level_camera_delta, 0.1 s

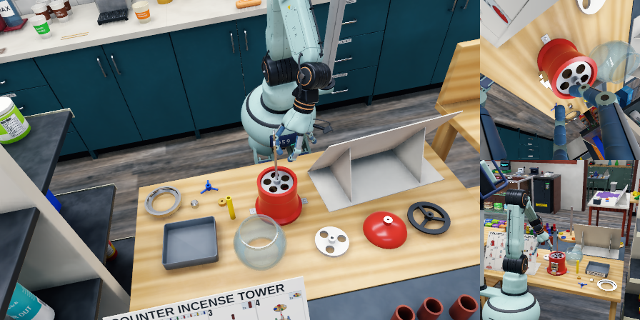R 63 743 756, -31 92 -24, -71 -40 -58, 96, tips 0 -119 121, 22 12 147, -21 12 147. Base. Camera 939, -8 70 71, 99 12 0

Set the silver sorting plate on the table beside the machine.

R499506481499500501499t500500501i500500501m500500500 B500500500
